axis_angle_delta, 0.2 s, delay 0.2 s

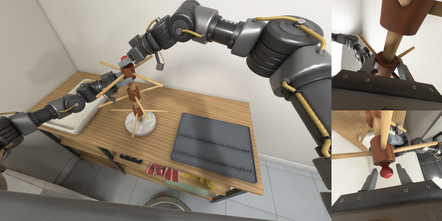R 608 216 448, 14 81 -57, -98 18 1, 52. L 609 216 375, 32 -90 28, 94 34 0, 57. Base. Camera 127 7 726, 64 6 -77, 9 -100 0

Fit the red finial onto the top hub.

right position: -0.1 0.0 0.0
left position: 0.0 0.0 -0.1; rotation: 0.86 0.03 0.52 0.3; gripper: 7.4
base: 0.0 0.0 0.0
